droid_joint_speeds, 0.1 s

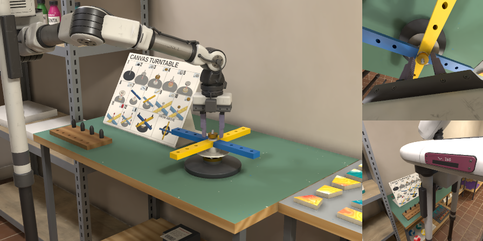R joints 92 105 -114 79 110 -69 124, 570 -502 113, 1 -1 -100, 59 -81 1, 40. Torso joints 688. Base. Camera -508 -1526 603, 65 70 -29, 73 -68 -2

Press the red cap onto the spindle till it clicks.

[0.09, 0.21, 0.22, 0.23, 0.04, -0.17, -0.09, 0.71, 0.000, 0.000, 0.000, 0.00]
